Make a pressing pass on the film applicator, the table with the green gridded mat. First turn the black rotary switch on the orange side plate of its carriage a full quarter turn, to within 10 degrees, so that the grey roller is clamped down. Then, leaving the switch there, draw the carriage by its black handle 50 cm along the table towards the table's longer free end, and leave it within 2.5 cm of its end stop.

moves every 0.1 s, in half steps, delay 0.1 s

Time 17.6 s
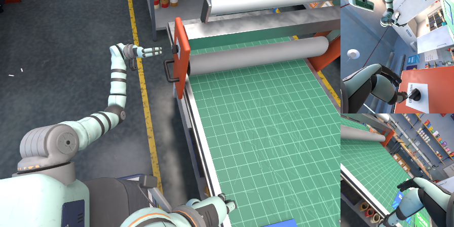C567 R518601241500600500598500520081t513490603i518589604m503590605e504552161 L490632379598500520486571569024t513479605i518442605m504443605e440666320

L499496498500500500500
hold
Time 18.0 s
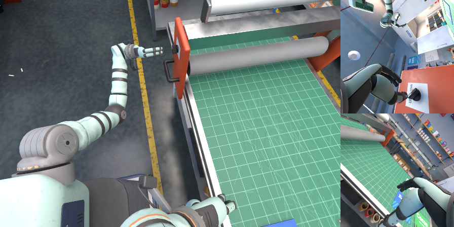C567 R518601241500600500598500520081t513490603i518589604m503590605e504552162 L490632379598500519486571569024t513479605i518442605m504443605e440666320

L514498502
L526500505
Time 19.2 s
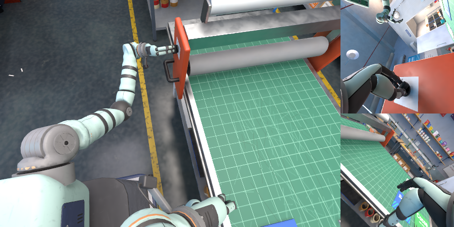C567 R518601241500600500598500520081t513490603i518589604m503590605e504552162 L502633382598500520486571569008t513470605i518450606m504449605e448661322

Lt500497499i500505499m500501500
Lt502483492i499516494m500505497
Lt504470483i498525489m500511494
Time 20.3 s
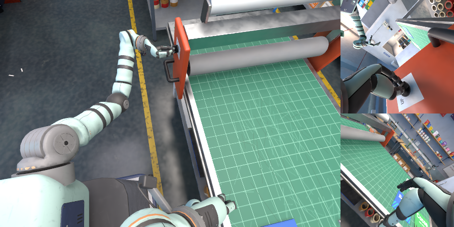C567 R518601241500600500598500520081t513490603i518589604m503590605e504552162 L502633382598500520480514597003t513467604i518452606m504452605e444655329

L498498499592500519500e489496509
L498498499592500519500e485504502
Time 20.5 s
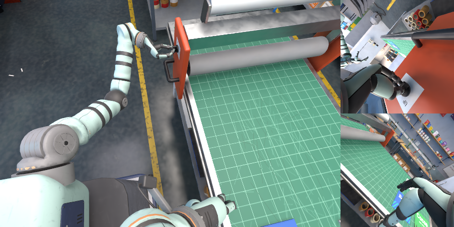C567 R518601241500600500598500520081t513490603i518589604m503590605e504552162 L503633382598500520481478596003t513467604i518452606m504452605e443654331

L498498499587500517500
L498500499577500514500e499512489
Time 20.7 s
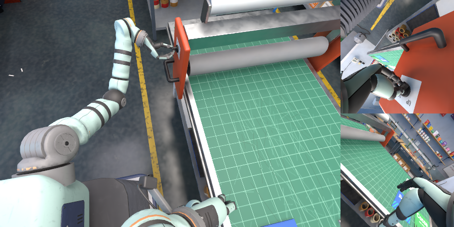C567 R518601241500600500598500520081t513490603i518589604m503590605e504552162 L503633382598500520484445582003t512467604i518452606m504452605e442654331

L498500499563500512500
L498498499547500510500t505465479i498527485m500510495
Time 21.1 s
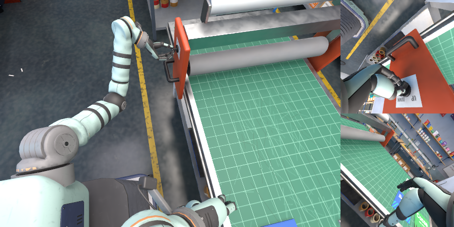C567 R518601241500600500598500520081t513490603i518589604m503590605e504552162 L503633382598500519491412546002t515468604i518452606m504455604e442656329

L490500499t497501500i501500500m500497501
L484498499t498501500i500499500m500496501
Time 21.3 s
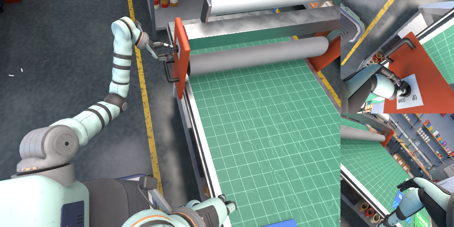C567 R518601241500600500598500520081t513490603i518589604m503590605e504552162 L502633382598500520492409541005t515470605i518450606m503454604e442657328

L474496495t498500499i500499499m500496500
L467494490t499502499i500498499m500496500
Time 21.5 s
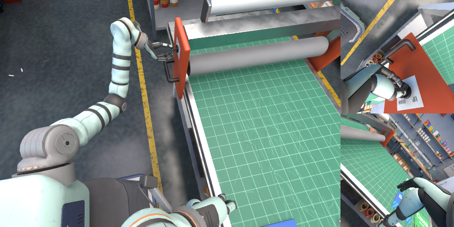C567 R518601241500600500598500520081t513490603i518589604m503590605e504552162 L501633382598501520492409541008t514471605i518449607m503452605e441657329

L474494490t499509500i500492499m500490500
Lt500514500i500488500m500485501
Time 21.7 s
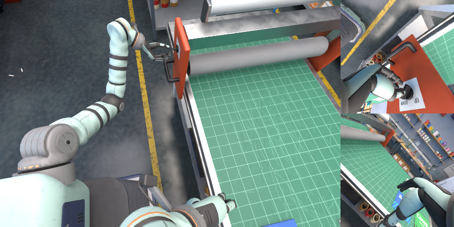C567 R518601241500600500598500520081t513490603i518589604m503590605e504552162 L498633382598500520492409541009t513471604i518449606m503450604e438658329

Lt500513501i500489500
L501496498t500508500m500494500
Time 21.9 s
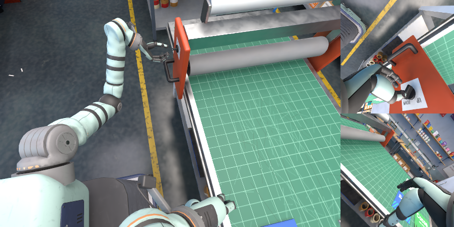C567 R518601241500600500598500520081t513490603i518589604m503590605e504552161 L496633381598500520492409541023t513478604i518443606m503442605e437659329

Lm500499500
L497496497
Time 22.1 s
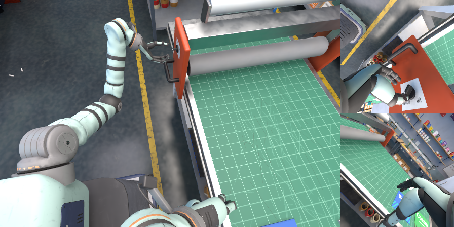C567 R518601241500600500598500520081t513490603i518589604m503590605e504552162 L497633381598500520492409541035t513484605i518437606m503436605e437659329

L493498496502500501500
L483510495507502506500
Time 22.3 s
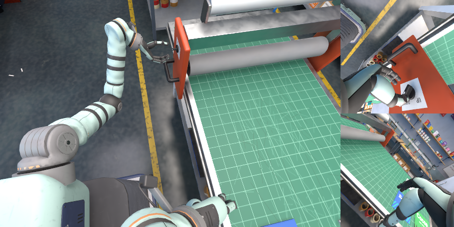C567 R518601241500600500598500520081t513490603i518589604m503590605e504552162 L496633381598500520492409541037t513485604i518436606m503436605e436659329

L473524492511502512500e486514492
L466538488516504515500
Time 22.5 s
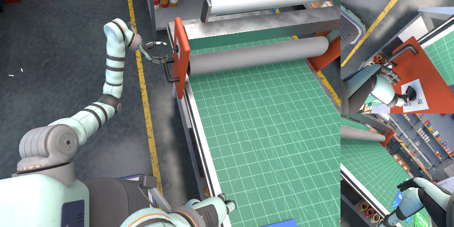C567 R518601241500600500598500520081t513490603i518589604m503590605e504552162 L494635380598503520495408538037t513485604i518436606m503436605e434660328

L465548486522504519500e466528480
L475558480525504520500e471532471
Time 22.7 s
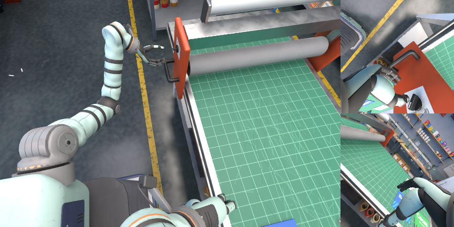C567 R518601241500600500598500520081t513490603i518589604m503590605e504552162 L491639380598506519500406534037t513485604i518436606m503436605e433662327

L489564474525504522500e494538457
L500568471525504522500
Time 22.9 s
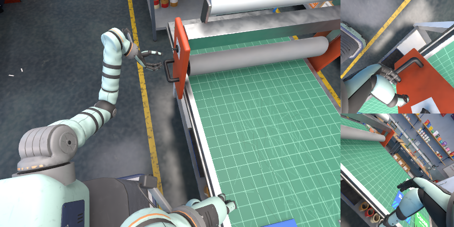C567 R518601241500600500598500520081t513490603i518589604m503590605e504552162 L488646378598512518507403525037t513485604i518436606m503436605e429666323

L510566472523504521500e515536448
L527560479518504518500e519526458
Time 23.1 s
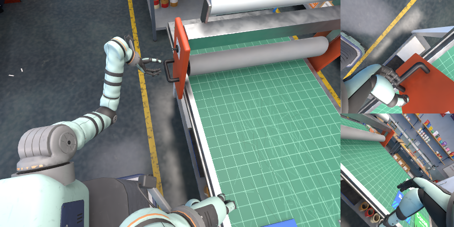C567 R518601241500600500598500520081t513490603i518589604m503590605e504552162 L488655375597519518516402515037t513485604i518436606m503436605e430670317

L541550487513502512500t500496500i500504500m500503500
L551532498t500494500i500506500m500505500
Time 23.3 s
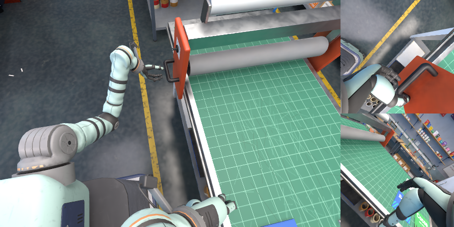C567 R518601241500600500598500520081t513490603i518589604m503590605e504552162 L491662372595524518523403508037t513485604i518436606m503436605e432673313

L551518504m500505500
L540508505t500496500i500506500m500505500
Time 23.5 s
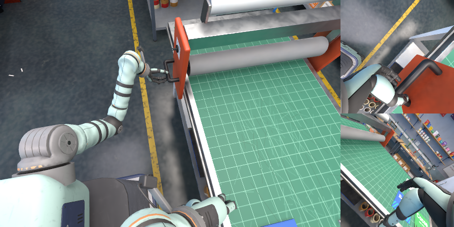C567 R518601241500600500598500520081t513490603i518589604m503590605e504552162 L497666372595526519525403505031t513482604i518439606m503439605e437674310

L528502504t500496500i500506500m500505500e503492511
L512500501t500496500i500506500m500505500e491496510
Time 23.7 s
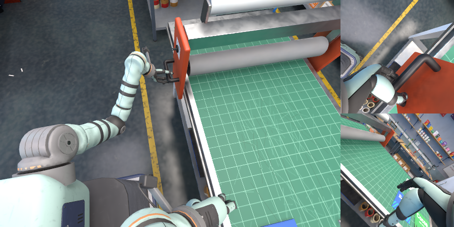C567 R518601241500600500598500520081t513490603i518589604m503590605e504552162 L502668373595526519525403505025t513480604i518442606m503442605e440673310

L501498498t500496500i500506500m500505500
Lt500496500i500506500m500505500
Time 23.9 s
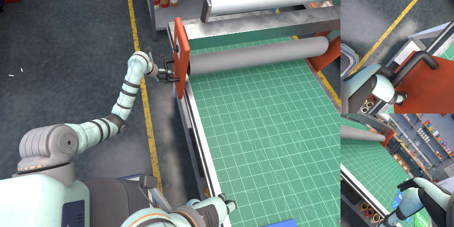C567 R518601241500600500598500520081t513490603i518589604m503590605e504552162 L504668374595526519525403505020t513478604i518446606m503445605e439673311

Lt500496500i500507500m500505500
Lt500496500i499507500m500505500
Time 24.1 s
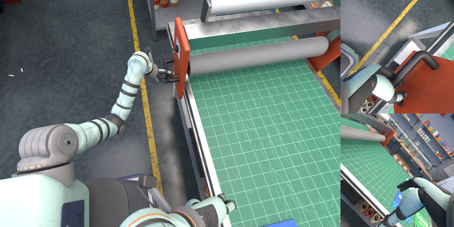C567 R518601241500600500598500520081t513490603i518589604m503590605e504552162 L504668374595526519525403505014t513475604i518449606m503448605e439673311

Lt500495500i499507499m500505500
L497492497t500495500i500502499m500505500
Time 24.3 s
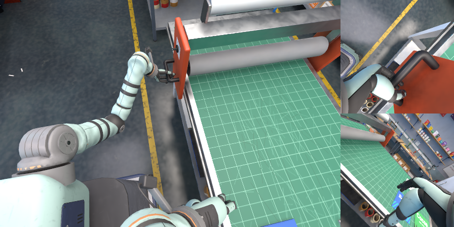C567 R518601241500600500598500520081t513490603i518589604m503590605e504552162 L504669374595526519525403505009t513473604i518452606m503451605e439673311

Lt500495500m500505500
L497490495t500495500m500505500
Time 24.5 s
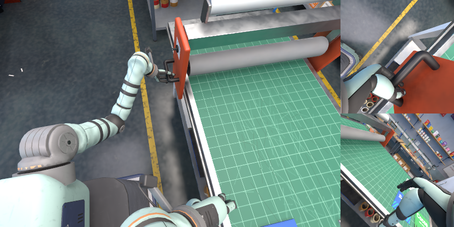C567 R518601241500600500598500520081t513490603i518589604m503590605e504552162 L504669374595526519525403505003t513469605i518453606m503454605e439673311

Lt500495500
Lt500497499i499505498m500501499
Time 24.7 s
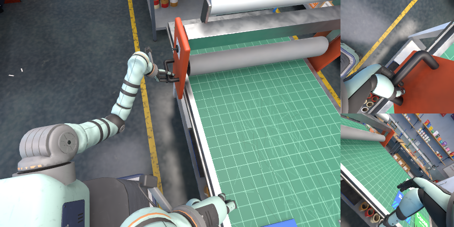C567 R518601241500600500598500520081t513490603i518589604m503590605e504552162 L504668374595526519525403505001t513467605i518452606m503457606e439673311

Lt501487494i498513495m500504497
L498494493t503475486i498521490m501508495
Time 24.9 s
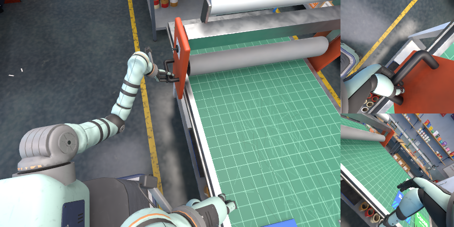C567 R518601241500600500598500520081t513490603i518589604m503590605e504552162 L504668374595526519525403505000t513465605i518452606m503458605e439673311

L499494483t505467478i498527485m501512493
L501494469t505471480
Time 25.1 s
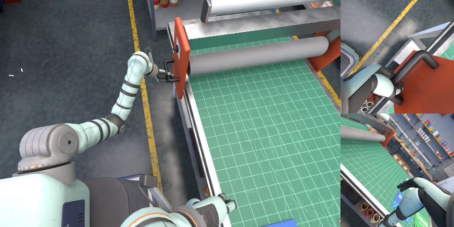C567 R518601241500600500598500520081t513490603i518589604m503590605e504552162 L504668374595526519525403505000t513461602i517454605m504460604e439673311

L503492453t504472481i498526484m500507495
L505492433t504472480i498525485e500518465
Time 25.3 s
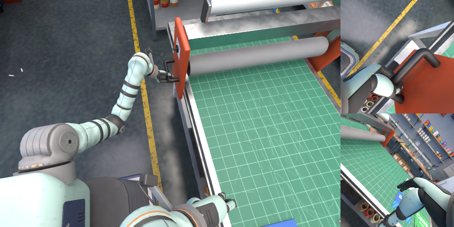C567 R518601242500600500598500520081t513490603i518589604m503590605e504552161 L504668372595526519525403505000t514459602i518455605m504463602e438673310

L508492415e503522453
L510492401e501524446
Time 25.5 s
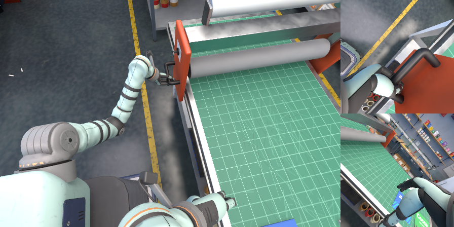C567 R518601242500600499598500520081t513490603i518589604m503590605e504552161 L506668367595526519525403506000t514459601i518455605m504464602e438675307

R496496491 L512492393e487524450
R495496494 L514492389e463518470
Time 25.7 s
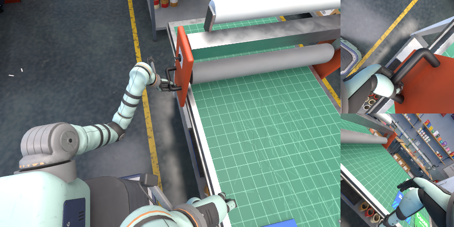C567 R519601242500600500598500520081t513490603i518589604m503590605e504552161 L508668358595526519526404505000t514459601i518455605m504463602e439678301

L512494387e458514481
L512494387e464510487
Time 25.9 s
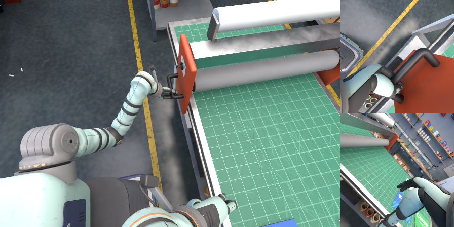C567 R519601241500600500598500520081t513490603i518589604m503590605e504552161 L510668347594526520526403505000t514459601i518455605m504463602e435680298

L513492385e471508492
L513494383e481506488
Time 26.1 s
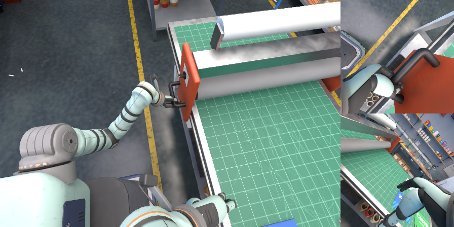C567 R518601242500600500598500520081t513490603i518589604m503590605e504552161 L512668336594526520526403505000t514459601i518455605m504464601e431681296

L514494381e492506485
L514494381e503504484
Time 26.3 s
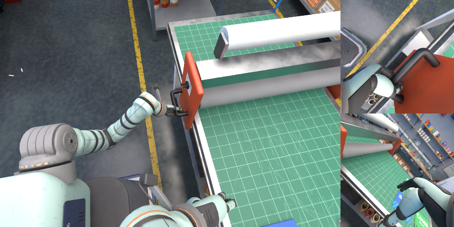C567 R518601242500600500598500520081t513490603i518589604m503590605e504552161 L514668325594526520526403505000t514459601i518455605m504464601e429681295

L513494383e509502484
L513494385e515500486
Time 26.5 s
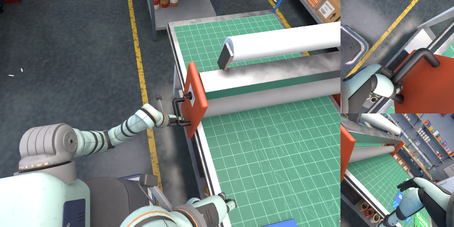C567 R518601242500600500598500520081t513490603i518589604m503590605e504552161 L517668313594526520526403505000t514459601i518455605m504464601e430682293

L513494385e523498494
L513494383e533496495
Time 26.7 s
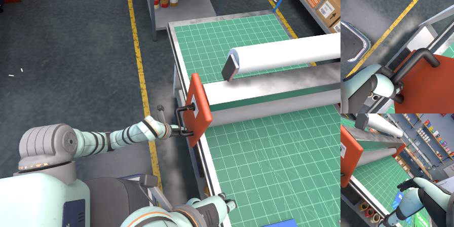C567 R518601242500600500598500520081t513490603i518589604m503590605e504552161 L519668299594526520526403505000t514459601i518455605m504464601e433682292

L514494381e540496485
L514494381e546492484
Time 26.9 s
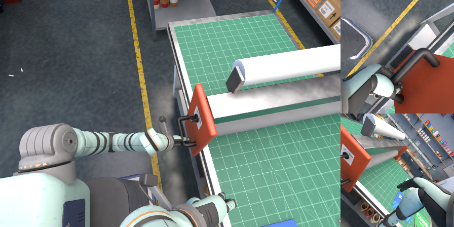C567 R518601242500600500598500520081t513490603i518589604m503590605e504552161 L522668288594526520526403505000t514459601i518455605m504464601e437681291

L513494383e555488491
L512494389e559484492
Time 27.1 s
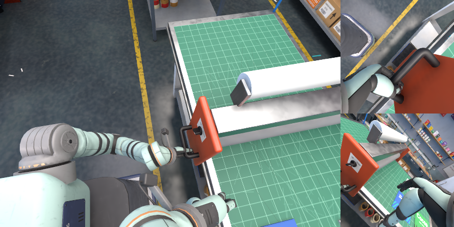C567 R518601242500600500598500520081t513490603i518589604m503590605e504552161 L523668279595526520525403505000t514459601i518455605m504464601e440681290

L508494400e556482487
L506494414e550482485
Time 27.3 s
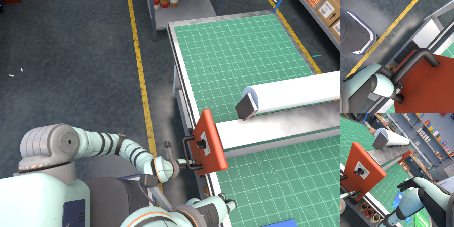C567 R518601241500600500598500520081t513490603i518589604m503590605e504552161 L526668268595526520525403505000t514459601i518455605m504464601e446679289

L502494428e544484486
L500494442e534488483
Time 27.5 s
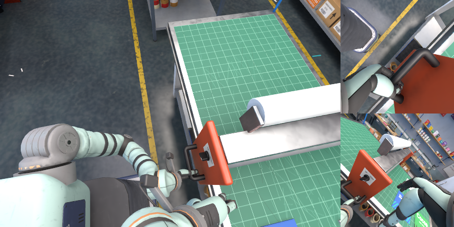C567 R519601241500600500598500520081t513490603i518589604m503590605e504552162 L527668260595526520525403505000t514458601i518455605m504464601e452677288

L499494454
L496494465
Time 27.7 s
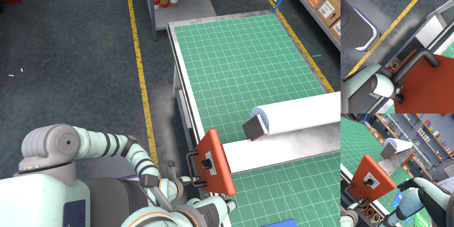C567 R519601242500600500598500520081t513490603i518589604m503590605e504552162 L529668254595526520525403505000t514458601i518455605m504464601e455676287

hold
hold
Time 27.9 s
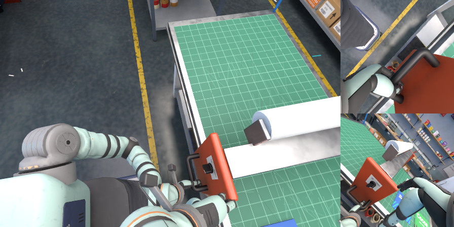C567 R518601242500600500598500520081t513490603i518589604m503590605e504552162 L529668252595526519525403505000t514458601i518455605m504464601e457676285

hold
L491494489t504478486i498521489m500505497
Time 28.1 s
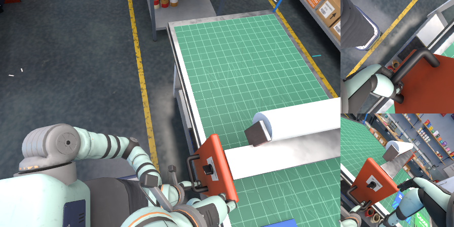C567 R519601242500600500598500520081t513490603i518589604m503590605e504552162 L529668251595526519525403505000t514458601i518455605m504464601e457676285

Lt501491496i499508497m500502499
L489494488t500501500i500499500m500499500
hold
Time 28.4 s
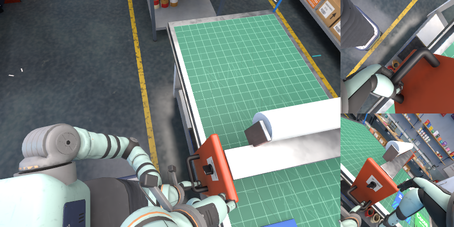C567 R518601242500600500598500520081t513490603i518589604m503590605e504552162 L529668251595526519525403505000t514460601i518453606m504463602e457676285

L487494488t499501500i500500499m500498500
L484494489t499502500i500500499m500498500
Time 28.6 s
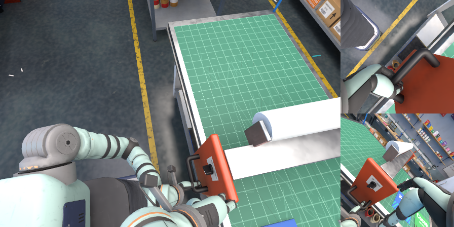C567 R518601241500600500598500520081t513490603i518589604m503590605e504552162 L528668251595526520525403505000t514460601i518451605m504462602e456676284

L481492488t499506500i500497499m500493500
L475490486t499517502i500489500m500484501
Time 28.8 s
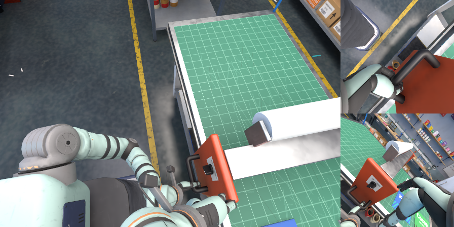C567 R518601241500600500598500520081t513490603i518589604m503590605e504552162 L528668251595526520525403505000t514462601i518451605m504460603e456676284

L463488485t499526502i500482500m499475501
L453484484t499529501i499478499m499478499
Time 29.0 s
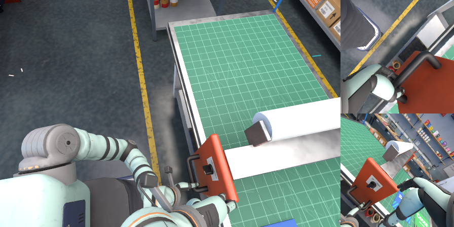C567 R518601241500600500598500520081t513490603i518589604m503590605e504552162 L525667250595526519525403505013t513471603i518444605m504447605e455677283

L442482485t500515501i499488499m499480497
L435482487t500504500i500498500m500493500
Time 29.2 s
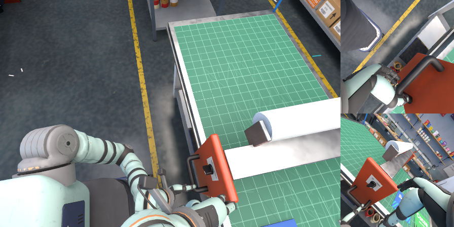C567 R518601241500600500598500520081t513490603i518589604m503590605e504552162 L519665248595526519525403505044t513489604i518431605m503433604e451679279

R500498500 L438480490m500501502
L446482491i500503501m500506502
